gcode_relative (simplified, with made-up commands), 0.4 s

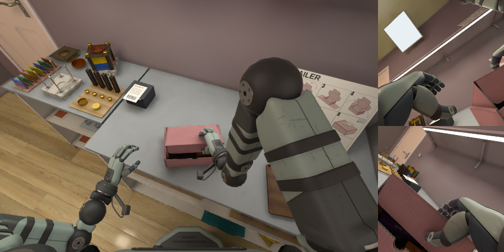R 465 -50 127, 45 31 -84, 86 10 50, 46, tips 13 9 104, 18 68 105, 3 68 105, -11 69 102. L 395 183 154, 75 -53 -41, -49 -3 -87, 45, tips 13 -11 104, 18 -68 106, 3 -68 105, -10 -68 102. Base. Head 0 54. Camera 125 2 710, 58 0 -81, 0 -100 0

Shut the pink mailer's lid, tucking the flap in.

T1 G91 G1 X-4.4 Y0.6 Z-9.1 A0.3 B-4.8 C0.1 S43.4
T1 M100 (thumb) -0.2 1.0 -0.4
T2 G91 G1 X0.0 Y0.0 Z0.0 A0.0 B0.0 C0.0 S45.1
